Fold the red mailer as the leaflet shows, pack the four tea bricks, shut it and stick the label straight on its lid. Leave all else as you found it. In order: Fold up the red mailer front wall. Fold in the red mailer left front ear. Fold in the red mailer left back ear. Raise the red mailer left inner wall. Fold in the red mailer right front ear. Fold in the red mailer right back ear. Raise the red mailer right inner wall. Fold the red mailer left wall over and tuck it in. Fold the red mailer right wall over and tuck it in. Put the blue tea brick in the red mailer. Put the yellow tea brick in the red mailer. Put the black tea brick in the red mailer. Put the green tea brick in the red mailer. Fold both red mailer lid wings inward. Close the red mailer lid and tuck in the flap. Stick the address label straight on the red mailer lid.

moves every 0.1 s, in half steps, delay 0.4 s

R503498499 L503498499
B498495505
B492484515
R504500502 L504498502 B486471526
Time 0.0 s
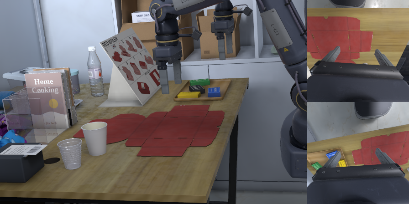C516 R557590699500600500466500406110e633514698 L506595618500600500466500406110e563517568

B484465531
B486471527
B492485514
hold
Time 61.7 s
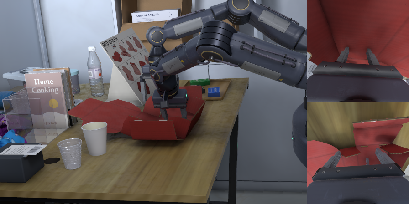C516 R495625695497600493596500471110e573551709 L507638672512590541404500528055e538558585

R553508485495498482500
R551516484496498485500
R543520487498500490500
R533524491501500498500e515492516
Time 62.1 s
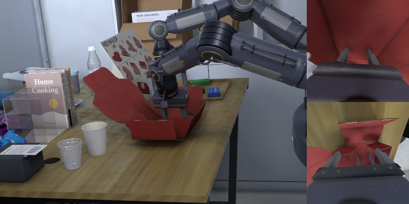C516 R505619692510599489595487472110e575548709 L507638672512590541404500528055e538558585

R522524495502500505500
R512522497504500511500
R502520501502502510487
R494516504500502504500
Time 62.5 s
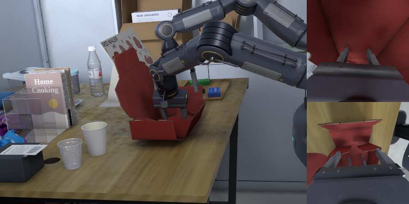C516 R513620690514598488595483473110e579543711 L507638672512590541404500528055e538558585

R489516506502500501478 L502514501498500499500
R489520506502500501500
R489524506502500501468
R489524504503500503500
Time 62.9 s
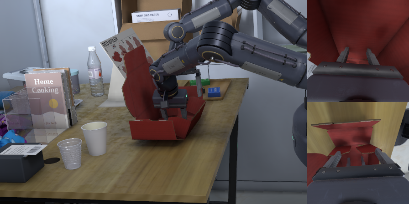C516 R515622689503600491596494472109e584539713 L507638672512590541404500528055e538558585

R491520505503502503483
R494518504
R494512504501500498491
R494514504
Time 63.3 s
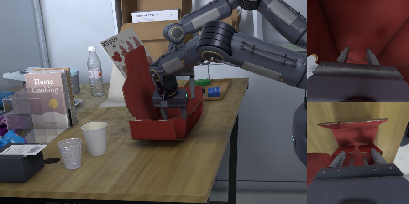C516 R512623690499600492596499472077e584539713 L507638672512590541404500528055e538558586

hold
hold
hold
hold
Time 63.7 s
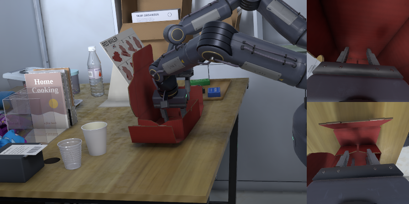C516 R510624690497600493596501472056e584540713 L507638672512590541404500528055e538558586

R501512489499502497500
R500512476499504497500
R498514466
R497514468 L501506498
R499508479 L499468493
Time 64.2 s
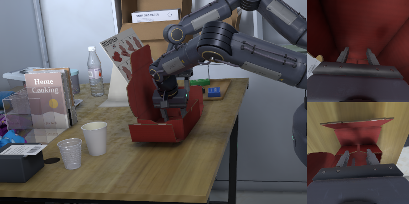C516 R510624690497600493596501472056e583540713 L507638672512590541404500528055e538558586

L497422488
L497394483
L496400476501496498540
L493420472500486491540
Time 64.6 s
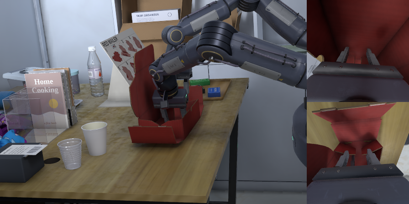C516 R509624685497600493595501470057e582540711 L507638672512591541404500528055e538558586

L491448467499474484540
R503506497 L490462460499470479538
L488468455499470478500
L486474454499468479500
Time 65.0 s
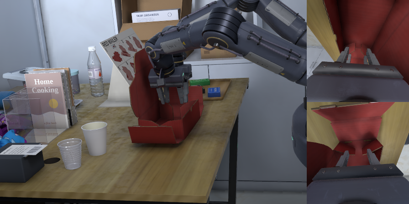C516 R509624684497600493595501470057e581540710 L505617668512590541403501526055e543549582

L485476451499468479500
L485476451499470479500
L485476451499470479500
L487478452499470479500
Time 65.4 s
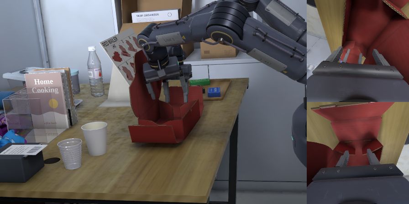C516 R509624684497600493595501470057e582540710 L503609659516588544401517503099e545546577

L485478451499468479500
L484478453499468479500
L486476454499470479500
L487476452499470479500
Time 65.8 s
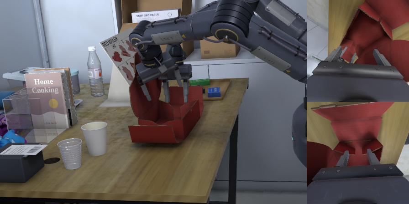C516 R509624684497600493595501470057e582540710 L499604648519586547407531480100e547544571

L485478451499470479500
L483484450499470479500
L484490449499468479500
L484502449499468479500
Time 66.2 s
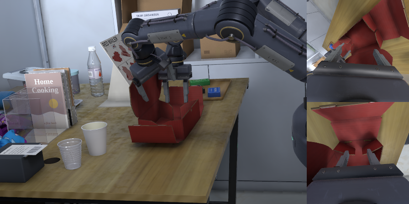C516 R509624684497600493595501470057e582540710 L496600639521584550418543462100e549543566

L485510451499470479500e497516474
L486522454500470480500e495518473
R503506497 L487528457500470480500
L488530459499470479500
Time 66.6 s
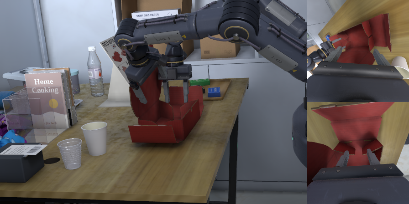C516 R509624684497600493595501470057e582540710 L492597628521581555438554444100e550542562

L489528462498470481500
L493518477498482490500
hold
L502500501500500500500
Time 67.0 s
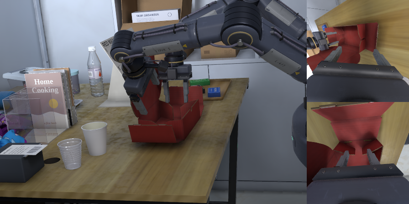C516 R509624684497600493595501470057e582540710 L488602617520577560465563431100e550545557

hold
hold
hold
L504498502
hold
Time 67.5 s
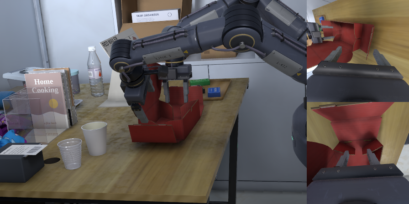C516 R509624684497600493595501470057e582540710 L487605613519577561477564427100e550546554

L504498502
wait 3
L504542502500500500503
L506584507500500500504
L510592522505500498500
L515574540511500496500
L517556545511500496500
L517542545510500498500
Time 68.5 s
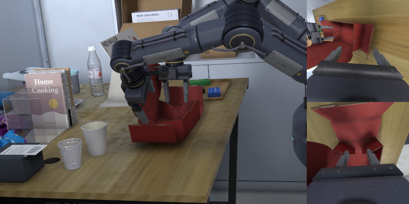C516 R509624684497600493595501470057e582540710 L487608613519577561477564427100e550547554

L516522542
L515504540
L513480535
L509462524
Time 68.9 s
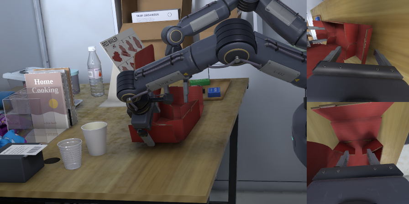C516 R509624684497600493595501470056e582540710 L490626620521572566479569431104e545555554

L510456527504500500500
L512456532510500498500
L512462532516500494500
L512464532521500492500
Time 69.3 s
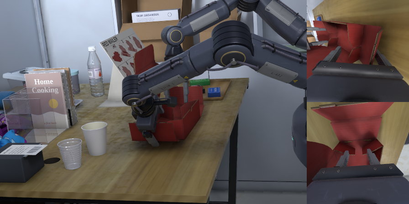C516 R509624684497600493595501470057e582540710 L492627629521571567479570432104e544555556

L512470532526500492500
L513474530525500494494
L508488517515500496500
L503500503
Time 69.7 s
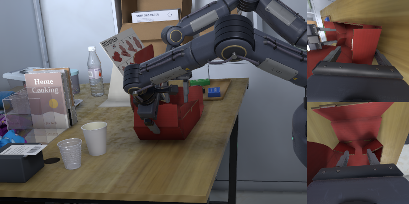C516 R509624684497600493595501470056e582540710 L494619635522566572480575437104e545552556

L499508497
L500508496500500500494
L501510494497500501500
L502510496495500502494
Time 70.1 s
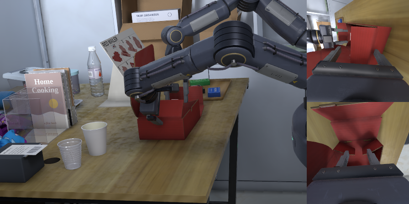C516 R509624684497600493595501470056e582540710 L496614640525553581484584449104e544556554

L501510498494500504500
L501510498491500509494
L500508500487500518500
L500508504484498526494
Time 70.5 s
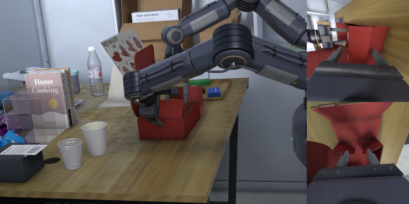C516 R509624684497600493595501470056e582540710 L495616639525554581484584449093e544557554

L500508504482498529500
L500508504481496531494
L496510505481494531500
L495510506482494529494
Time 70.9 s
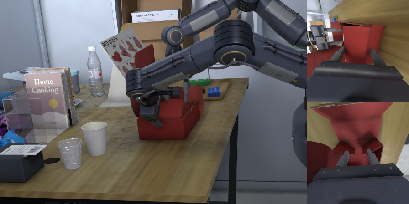C516 R509624684497600493595501470056e582540710 L495618638521561576478579443081e545554555

L496512505482494529500
L496510505482492529494
L493512506482490529500
L490512507482490529494
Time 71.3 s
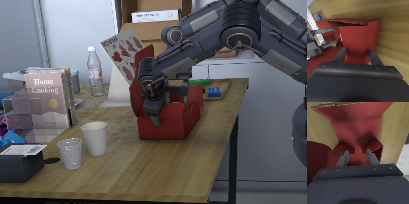C516 R509624684497600493595501470056e582540710 L494620639503574568464564432069e550545557

L489514506482488529500
L489516506485488528494
L488518503487488529500
L490518502487486527494
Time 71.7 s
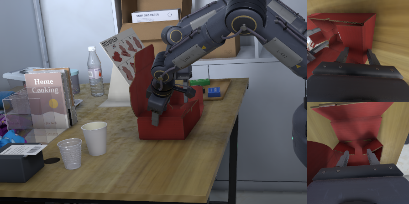C516 R509624684497600493595501470056e582540710 L493623640483581557456545422058e555537563

L492518498487486523500
L493518497487486518494
L491520491486486511500
L494518489484486506494
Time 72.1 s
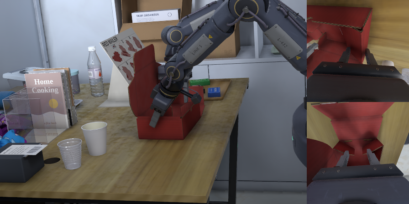C516 R509624684497600493595501470056e581540710 L490626641461580545456526414047e559530574

R503504499 L493514486482486505500
R503504499501500498500 L494512484481486507500
R503504499 L493514481478482505500
L495516482478480505500
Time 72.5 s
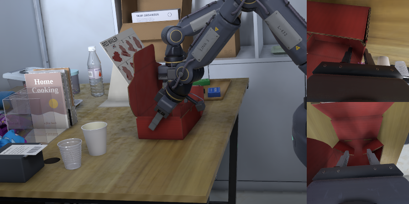C516 R509624684497600493595501470056e581540710 L488630640446578532462512408035e565526594

L498516486482486505500
L498518490
L499518493498498499494
L501514494
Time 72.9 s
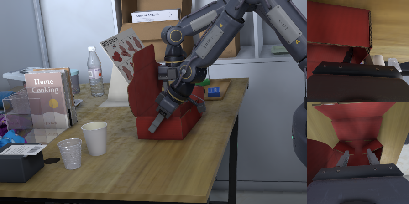C516 R509624684498600493595500470056e581540710 L487632638440579516472498404030e572527613

hold
hold
hold
L503508495497498501494
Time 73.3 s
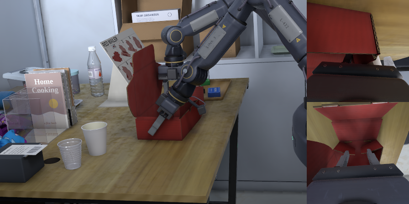C516 R509624684498600493595500470056e581540710 L486634637438578508477491403031e575531623

hold
L502508496
hold
L502508496497498501494
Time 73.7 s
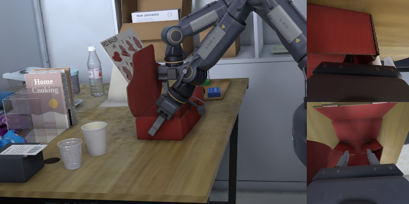C516 R509624684498600493595500470056e581540710 L486635637438578508477492403028e574530622

hold
hold
hold
L501504498497496501493
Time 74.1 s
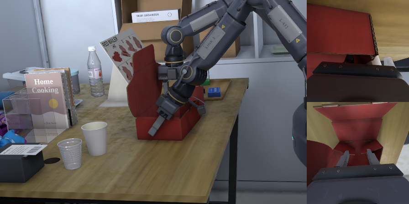C516 R509624684498600493595500470056e581540710 L486635637438578508476492403025e574530622

L503500499
L502498501
hold
L500502500497498503493
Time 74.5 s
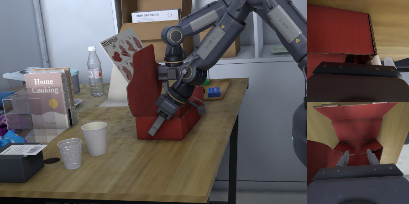C516 R509624684498600493595500470056e581540710 L486635636439578508476492403023e574530621

hold
hold
hold
R501500498 L499512502
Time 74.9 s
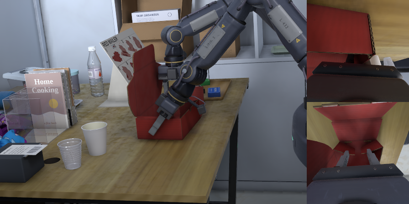C516 R509624684498600494595500470056e581540710 L487634636439579508476492403020e574530620

R501498498 L499522502497496503508
L502528501
R501500498 L503536499
L503536499
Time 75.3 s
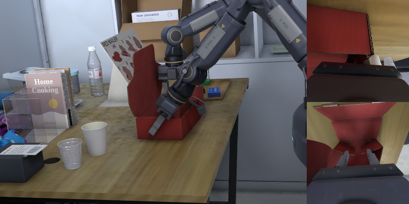C516 R509624684498600494595500470056e581540710 L487634636439578509475492403017e574530620

hold
L502530501500498504500
L502528501500498504508
hold
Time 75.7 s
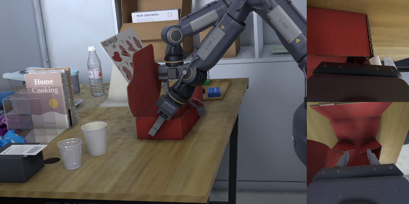C516 R509624684498600493595500470056e581540710 L486635636439579508476491403018e573531622

hold
L501526503502500505510
L501526503500500504507
hold
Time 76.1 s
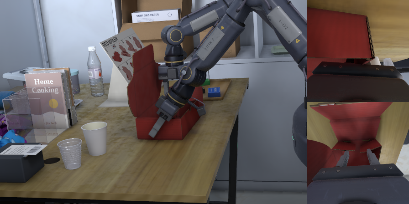C516 R509624684498600493595500470056e581540710 L486636636440579506477490403019e573531622

L499524502502500505500
hold
L499524502502500505500
L500524500502500505508
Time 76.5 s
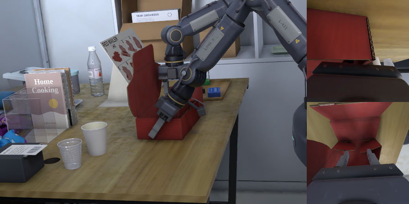C516 R509624684498600493595500470056e581540710 L487636636440580507477491403029e573532622

L501508503507502503500
L501484503511506501524
L504458502510506502500
L510438498
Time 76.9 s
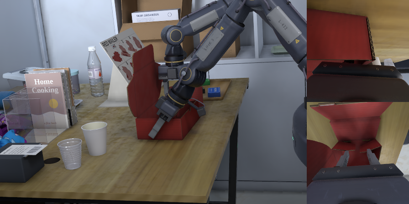C516 R509624684498600493595500470056e581540710 L487637636440580508476491403026e572531621

L514432498503502503500
L515432496
L511452496
L505478498
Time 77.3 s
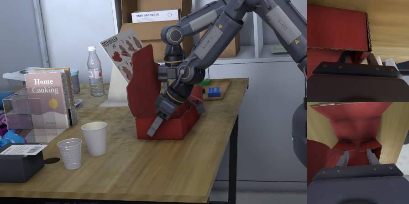C516 R509624684498600493595500470056e581540710 L487633637441580514473497404050e572528614

hold
hold
hold
hold
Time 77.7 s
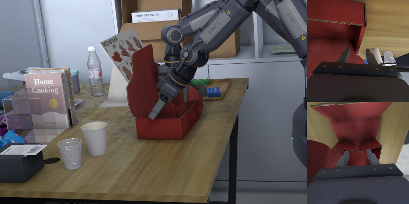C516 R509624684498600493595500470056e581540710 L489619636440579515472497404050e579521607

hold
L501500498
hold
hold
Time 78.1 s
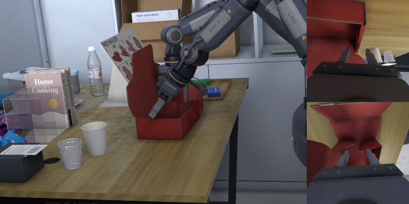C516 R509624684498600493595500470056e581540710 L489619636440579515472497404050e579520607

R502492501 L503498499500502500500
R504458511 L510494507496516498500
R509426519498502499540 L516490514495530497500
R510434520495514497540 L518488517494536495500
R508466515490526493540 L518490517494536495510
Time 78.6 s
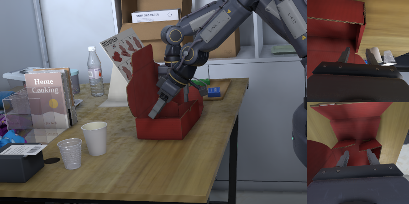C516 R509624684498600493595500470056e581540710 L489619636440579515472497404050e579521607

R507478514486532491540 L516488518493536497500
R508478512485534491540 L518488517493536497500
R509476513485534491540 L520490518494538495500
R508476515485532491540 L518492519494538495500
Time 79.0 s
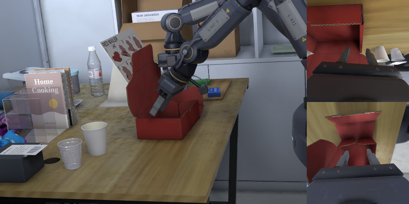C516 R510612687499600491594498466056e585536711 L492618639446581523455495411050e577519597

R508478512486532491530 L514494522495536496500
R507478514486532491500 L513494524495536496500
R507478514485532491500 L513498524494538495500
R508478517485534491500 L511500523494538495500
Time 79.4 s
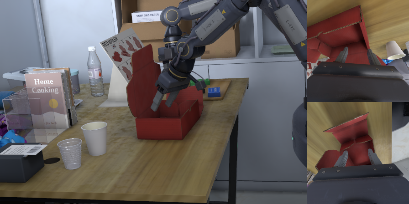C516 R512608690502598480582487445071e587536713 L496615643456584532432492427060e572520585

R508480517486534491500 L509504524494536495500
R508482517486532491500 L505506522493538497500
R509488519485532491500 L506510520493538497500
R510492522485532491500 L506514516494536495500
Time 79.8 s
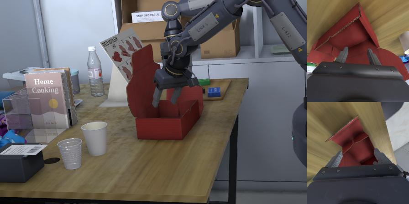C516 R513603693502595469565475429101e589536716 L498614648469587539414492449060e567524580

R510496522486532491500 L507518514494536495500
R508500521486532491500 L507520510494536495500
R508504521485534491500 L506520507494536495500
R508508521485532491500 L505522503493536497500
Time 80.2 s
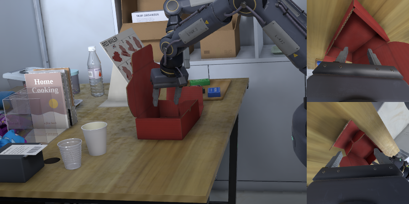C516 R514600697500591459544463418101e592536720 L499616653483590541403493476060e560529579

R507510519486532491500 L506522501495536497500
R507512519486534491500 L506526501495536496500
R507512519486532491500 L503544497495528496500
R506514520486532491500 L503560497496518498500
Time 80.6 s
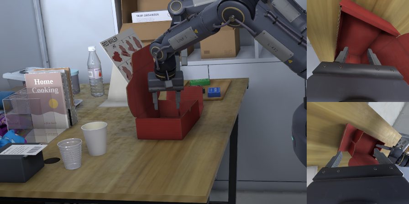C516 R516600702495587451523453415101e596536724 L500620655496592539400496500060e552536581

R507512519486532491500 L503542497
R507510519486530491500 L503514499500502500500
R506506511492520494500
hold
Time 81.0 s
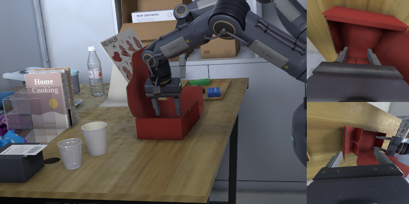C516 R517603707487581443495442419101e600536727 L501627655510594534404500529060e546544583

hold
L501498498
hold
hold
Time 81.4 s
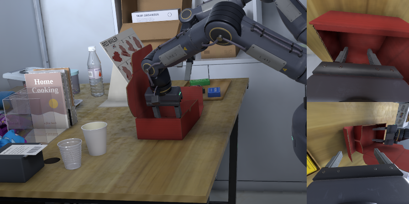C516 R518605711479577439476436427101e603536729 L501633655511594533405500532060e544546584

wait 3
R503542497 L502514501
R503584493499500502503 L504530502
R496592476495500502500 L504536502
R489574457489500504500 L503530499
R487556452489500504500 L502516496
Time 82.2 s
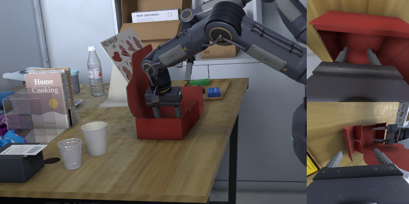C516 R518606711479577439475436427101e603536729 L501633655511594533405500532060e544546584

R486536458492502503500 L502514496
R487518457495500502500
R486500458
R489480466
